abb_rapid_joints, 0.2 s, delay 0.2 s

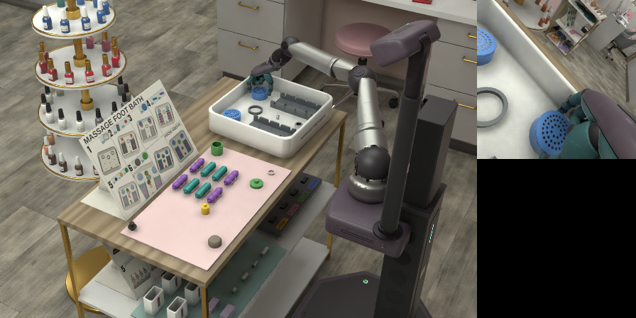R joints 60 72 68 45 -41 58 -38, 665 -363 56, -1 0 -100, 98 22 -1, 39, tips 15 11 124, 16 86 125, 6 44 67, -10 40 60, -21 40 54. Torso joints 549. Base. Camera -448 1700 1474, 41 -69 -60, -86 -51 0
MoveAbsJ [59.8,71.7,68.2,44.8,-40.6,58.3,-37.7], vmax, fine, tool0;
g_MoveTo 39.0;
Set_thumb [15.2,11.3,124.4];
Set_index [15.7,86.4,125.3];
Set_middle [6.5,44.0,67.1];
Set_ring [-9.6,40.4,59.6];
Set_little [-20.9,39.5,54.0];
Set_torso [548.7];
Set_base [0.0,0.0,0.0];

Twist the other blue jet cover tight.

MoveAbsJ [50.6,54.6,38.8,62.5,-52.6,40.0,34.0], vmax, fine, tool0;
g_MoveTo 24.0;
Set_thumb [16.1,28.8,122.3];
Set_index [15.7,71.5,125.3];
Set_middle [6.5,44.5,63.1];
Set_ring [-10.1,41.8,56.4];
Set_little [-20.9,40.2,51.9];
Set_base [0.1,0.0,0.0];
